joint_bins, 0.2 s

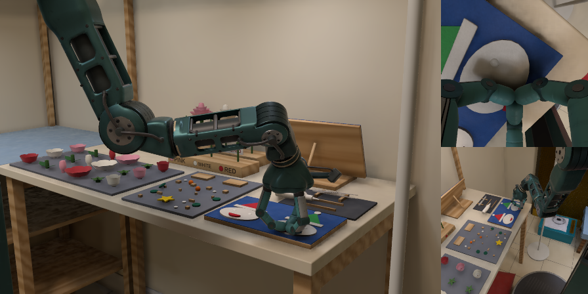R joints 44 15 84 34 -79 118, 427 -249 15, 0 -1 -100, -96 -29 0, 2, tips 0 -9 133, 8 5 133, -8 5 133. Torso joints 726. Base. Camera -219 -875 387, 59 78 -21, 79 -61 -2

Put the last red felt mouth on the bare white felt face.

128 129 126 128 129 127 4 128 124 130 132 130 130 124 130 130 128 128 128 128
